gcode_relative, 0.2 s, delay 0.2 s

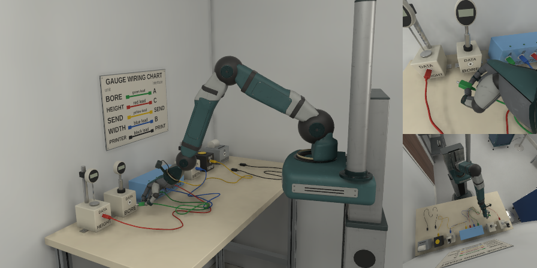R 658 101 59, 30 58 -76, 73 -65 -21, 4, tips 18 33 106, 18 60 108, 6 45 63. Base. Camera 9 1314 626, 32 -92 -22, -95 -32 -3

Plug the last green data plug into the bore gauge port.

G91 G1 X6.7 Y-3.5 Z2.9 A6.0 B4.0 C-8.3 S0.0
M100 (thumb) 1.0 3.9 -3.0
M100 (index) 1.3 -3.7 -2.9
